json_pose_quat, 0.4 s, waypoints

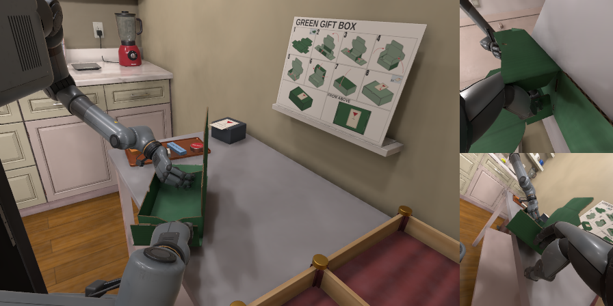R 462 -179 75, 5 38 -92, -5 93 38, 55, tips 17 11 124, 27 82 125, 6 83 125, -16 82 121. L 449 167 37, 87 7 -49, -7 100 1, 0, tips 18 -39 122, 24 -53 125, 6 -52 124, -13 -50 121. Base. Camera 559 -601 529, 2 89 -45, 100 0 4
{"right": {"position": [0.462, -0.179, 0.075], "rotation": [0.031, -0.020, 0.981, 0.192], "gripper": 0.055, "thumb": [0.017, 0.011, 0.124], "index": [0.027, 0.082, 0.125], "middle": [0.006, 0.083, 0.125], "ring": [-0.016, 0.082, 0.121]}, "left": {"position": [0.449, 0.167, 0.037], "rotation": [0.507, -0.029, 0.861, 0.021], "gripper": 0.000, "thumb": [0.018, -0.039, 0.122], "index": [0.024, -0.053, 0.125], "middle": [0.006, -0.052, 0.124], "ring": [-0.013, -0.050, 0.121]}, "base": [0.000, 0.000, 0.000]}

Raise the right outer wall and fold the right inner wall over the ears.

{"right": {"position": [0.461, -0.135, 0.096], "rotation": [0.031, -0.019, 0.981, 0.192], "thumb": [0.017, 0.012, 0.124], "index": [0.026, 0.082, 0.124], "middle": [0.006, 0.083, 0.124]}, "left": {"position": [0.448, 0.167, 0.030], "rotation": [0.514, -0.033, 0.857, 0.019], "thumb": [0.020, -0.063, 0.111], "index": [0.023, -0.036, 0.117], "middle": [0.006, -0.045, 0.121], "ring": [-0.013, -0.047, 0.119]}}
